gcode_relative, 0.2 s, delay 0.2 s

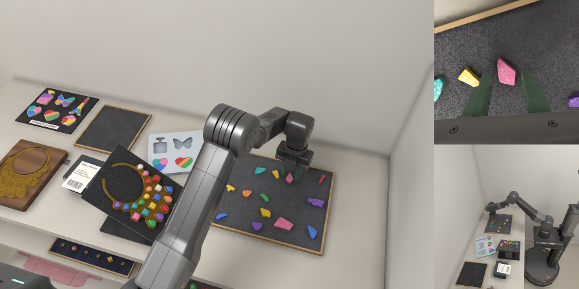R 690 -225 40, 0 1 -100, -21 -98 0, 35. Base. Camera -178 -249 1084, 65 21 -73, 29 -96 -2

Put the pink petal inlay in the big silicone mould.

G91 G1 X-0.1 Y-0.6 Z-2.6
